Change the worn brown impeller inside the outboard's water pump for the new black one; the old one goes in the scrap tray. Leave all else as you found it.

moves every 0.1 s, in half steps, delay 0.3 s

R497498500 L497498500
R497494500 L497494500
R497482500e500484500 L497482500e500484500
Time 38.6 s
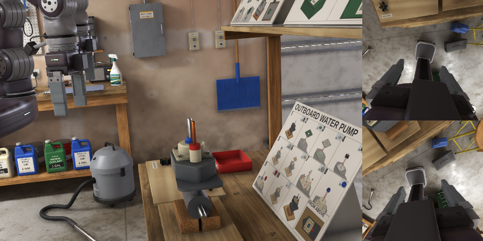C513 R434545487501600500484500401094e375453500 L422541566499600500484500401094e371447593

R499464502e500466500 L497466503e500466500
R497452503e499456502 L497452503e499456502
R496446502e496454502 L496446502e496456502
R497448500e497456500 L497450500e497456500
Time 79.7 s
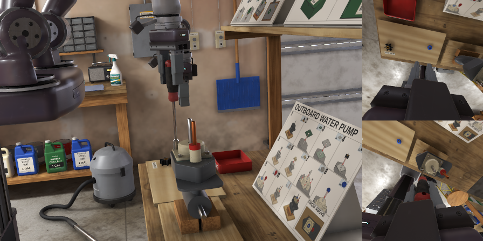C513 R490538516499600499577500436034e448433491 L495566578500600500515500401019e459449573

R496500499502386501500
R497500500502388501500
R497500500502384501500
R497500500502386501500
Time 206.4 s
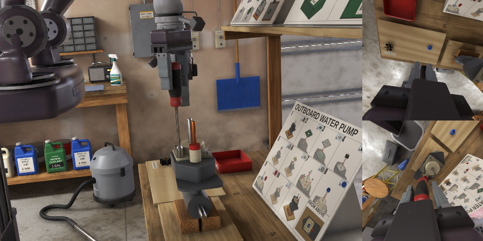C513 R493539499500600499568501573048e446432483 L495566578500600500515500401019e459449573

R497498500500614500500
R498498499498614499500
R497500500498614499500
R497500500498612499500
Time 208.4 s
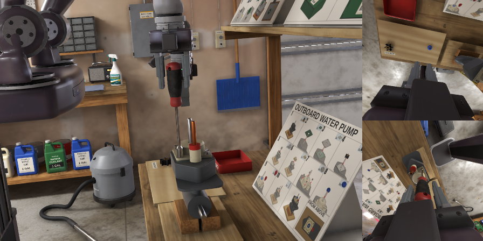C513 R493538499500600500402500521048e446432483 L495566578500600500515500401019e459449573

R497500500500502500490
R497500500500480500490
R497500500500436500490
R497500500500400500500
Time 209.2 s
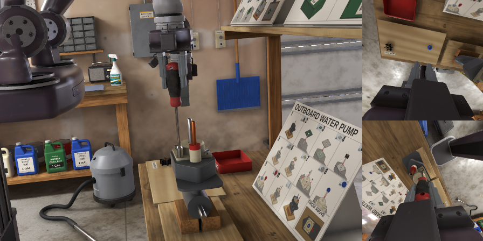C513 R493538499500600500400500505033e446432483 L495566578500600500515500401019e459449573

R497500500503382500500
R497500500503382500500
R499500502502384501500
R497500503502382501500
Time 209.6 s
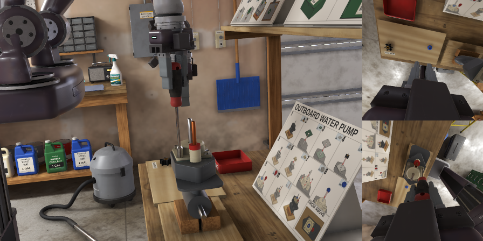C513 R493538499500600500431500427032e446432483 L495566578500600500515500401019e459450573

R496500502503384503500
R496500502503384503500
R496500502503382503500
R496500502503384503500
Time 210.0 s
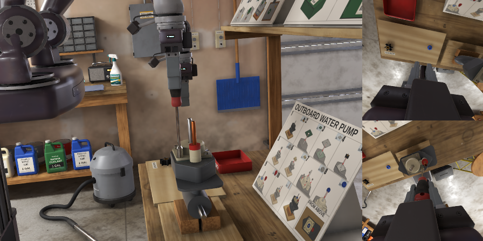C513 R493538499500600499509499400032e446432483 L495566578500600500515500401019e459450573

R496500502503384503500
R494500501503384503500
R494500501503382503500
R494500501502382504500
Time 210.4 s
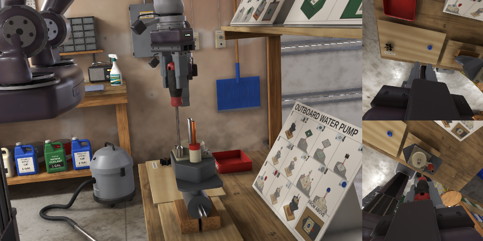C513 R493538499500600499581499441032e446432483 L496566578500600500515500401019e459449573

R496500502500384503500
R494500501500384503500
R496500499500384503500
R496500499502402504500
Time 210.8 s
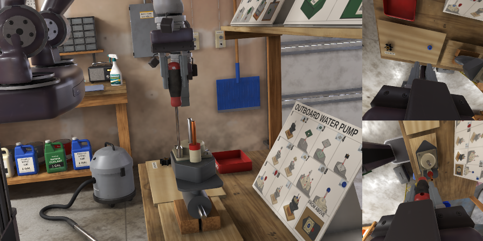C513 R493538499501600499597500523032e446432483 L496566578500600500515500401019e459449573

R496500499500444503500
hold
hold
R497498497
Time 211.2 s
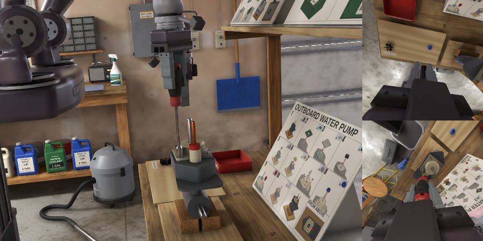C513 R493538499501600499556500583032e446432483 L495566578500600500515500401019e459449573

R500496497
R500494497
R498490499
R497486497500500500500
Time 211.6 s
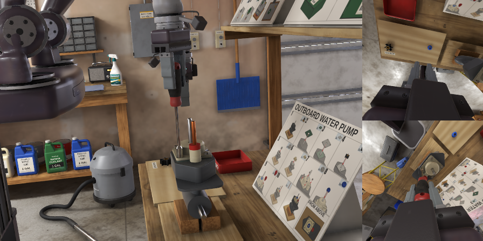C513 R493538499501600499553500585032e446432483 L495566578500600500515500401019e459449573

R497484497
R496478499
R494472498500502500500
R489472488500514500500
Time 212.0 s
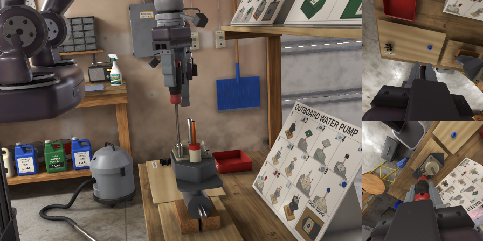C513 R493536499500600500553500585032e445432482 L496566578500600500515500401019e459449573

R478474477500532500500
R466478462500550500500
R459484452500562500500
R466490447499568502500
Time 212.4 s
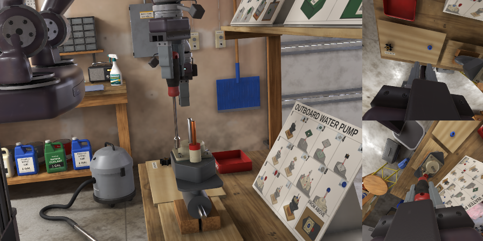C513 R492531497500600500559500581032e442430481 L496566578500600500514500401019e459449573

R479494450499570502500e489486486 Le498500499
R491496451497572500500e499488489
R496496451497572500500
R498496449497570500500
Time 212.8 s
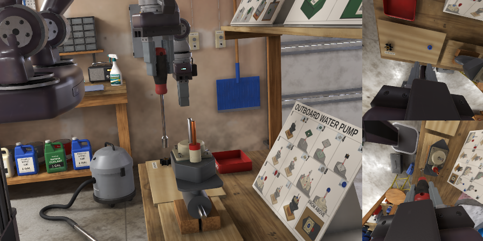C513 R485529487500600500588500547032e434427476 L495566578500600500515500401019e459449573

R497496446500570500500
R499496440500570500500
R503498433497570500500
R505498427497570500500
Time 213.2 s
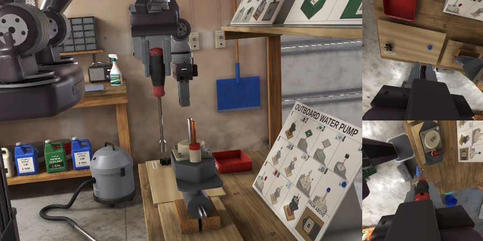C513 R485528477500600500600500497032e433425474 L496566578499600500515500401019e459450573

R508500424497570500500
R507500434497558500500
R506498448497546500500
R501498473498526499500
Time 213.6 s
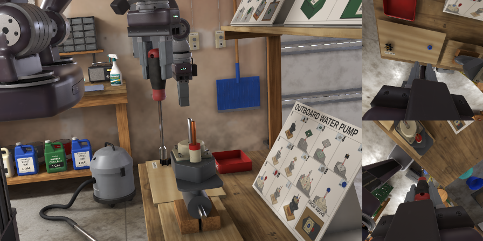C513 R486528463499600501586501449032e434425470 L495566578500600500514500401019e459450573

hold
R497498500
hold
hold
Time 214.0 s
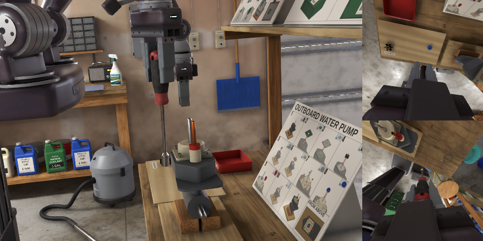C513 R488528453499600500568501427032e436426467 L496566577500600500515500401019e459450573

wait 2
R500498500
hold
R497498500
hold
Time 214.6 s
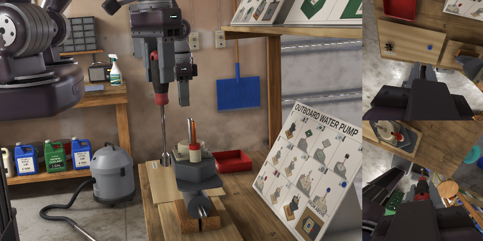C513 R488528454500600500568500427032e436426467 L496566578500600500515500401019e459450573

hold
L493500477500502500500
L491500451500506500500
L488502423500510500500
L484502402500512500500
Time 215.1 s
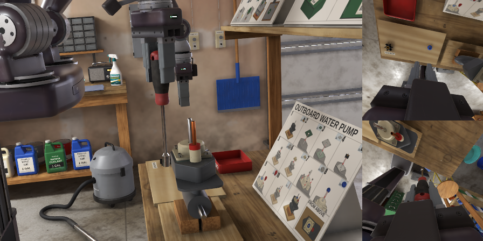C513 R488528453500600500568500427032e437426467 L495566577500600500514500401019e459450573

L483502394498512499500
L483502391498512499500
L482504392497514500500
L483504391497514500500
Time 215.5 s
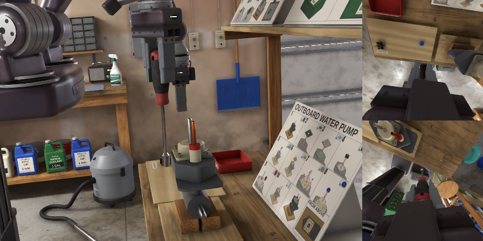C513 R488528453499600500568500427032e437426467 L493567560500600501507501400019e459449564

L483504391497514500500
L482504392497514500500
L484504397497512500500
L486506406498510499500
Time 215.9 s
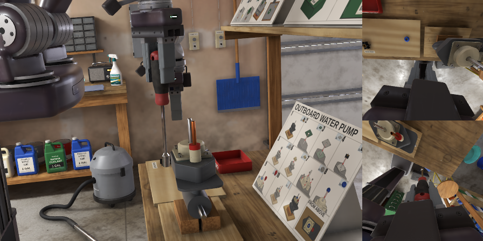C513 R488528453500600500569500427032e437426467 L490568537500600501498501400019e457450550

L489516437498508499500
L493524471
L497518495
hold
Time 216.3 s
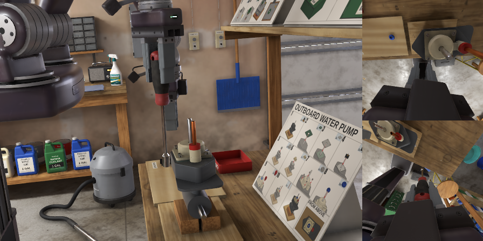C513 R488528453500600500569500427032e437426467 L487569517500600501490501401019e455453537

L497498503
hold
hold
hold
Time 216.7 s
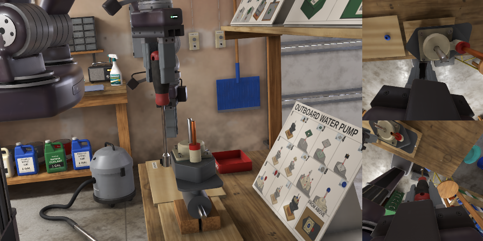C513 R488528453499600500569500427032e437426467 L487573515500600500489500401019e455456534

hold
L499498504
hold
hold
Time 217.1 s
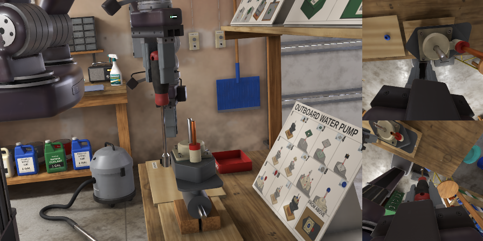C513 R488528453500600500568500427032e437426467 L487572515500600500489500401019e455456534

L496498502
hold
hold
hold
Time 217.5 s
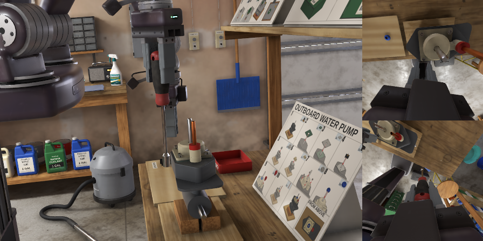C513 R488528453499600500568500427032e437426467 L487572515500600500489500401019e455456534

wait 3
L497512500
L497526500
L499530502
L499524502
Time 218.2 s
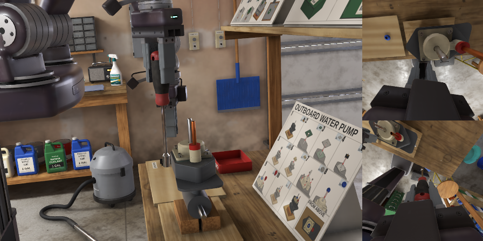C513 R488528453499600500569500427032e437426467 L487572515500600500489500401019e455456534

L499518502
L496512502
L496506502
hold
